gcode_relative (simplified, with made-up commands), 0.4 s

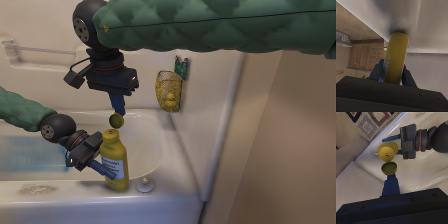R 631 105 243, 30 10 -95, -34 94 0, 0. L 608 91 75, 35 -84 -42, 94 33 13, 44. Camera 374 -236 410, 76 54 -36, 61 -79 10

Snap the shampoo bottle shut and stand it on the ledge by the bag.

T1 G91 G1 X-14.6 Y-4.8 Z-13.6 A-0.9 B3.1 C0.0 S0.2
T2 G91 G1 X7.1 Y3.1 Z-4.1 A-1.7 B4.7 C0.1 S39.4
